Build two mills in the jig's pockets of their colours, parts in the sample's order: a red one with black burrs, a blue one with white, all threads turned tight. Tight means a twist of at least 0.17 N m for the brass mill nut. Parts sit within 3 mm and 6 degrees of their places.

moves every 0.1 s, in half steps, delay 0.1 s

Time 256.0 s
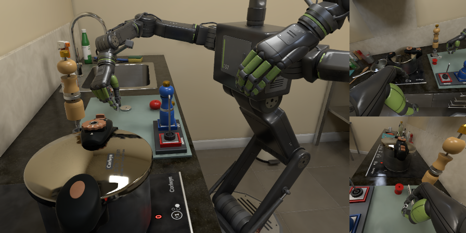C526 R454584455534593487465500406001t515534624i517556626m506544564r490541557l479540552e467535555 L546545390483593533589500545071t515496624i521411625m504411625r487410622l473408608e640542393

R583452467500476500500
R584452465500474500500m500501499r500501499l500501499
R581452466500476500500
R581452466500476500500e512474455
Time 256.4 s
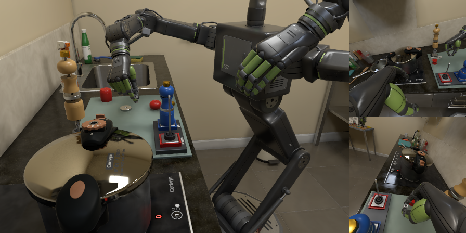C526 R472574447536593494484500401002t515534624i517556626m506545563r490542556l478541551e469530547 L546545390483593533589500545071t515496624i521411625m504411625r487410622l473408608e640542393

R575456469500480500500e515472458
R565464475500488500500
R550470481
R532478490
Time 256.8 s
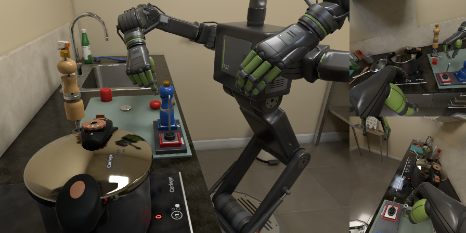C526 R486566440536593499496500400002t515534624i517556626m506545562r490542556l478542551e471526540 L546545390483593533589500545071t515496624i521411625m504411625r487410622l473408608e640542392

R518488496
R507494499t502509497r500501500
hold
R501498503
